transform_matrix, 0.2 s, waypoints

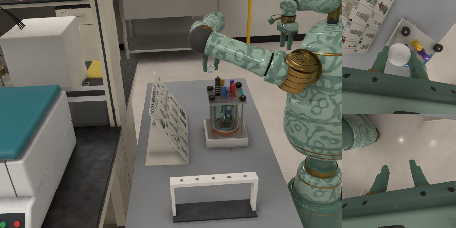R 389 -366 340, 0 0 -100, 88 -48 0, 44. L 502 88 355, 14 -7 -99, -45 -89 -1, 42. Base. Camera -416 1252 982, 62 -61 -50, -72 -69 -6
right matrix: 0.482 0.876 0.001 0.389 0.876 -0.482 -0.003 -0.366 -0.002 0.003 -1.000 0.340; gripper: 0.044
left matrix: 0.880 -0.453 0.143 0.502 -0.448 -0.892 -0.066 0.088 0.157 -0.005 -0.988 0.355; gripper: 0.042
base: 0.000 0.000 0.000

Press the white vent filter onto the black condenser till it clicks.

right matrix: 0.482 0.876 0.002 0.389 0.876 -0.482 -0.002 -0.366 -0.001 0.002 -1.000 0.340
left matrix: 0.879 -0.453 0.149 0.508 -0.447 -0.891 -0.073 0.063 0.165 -0.003 -0.986 0.350; gripper: 0.032
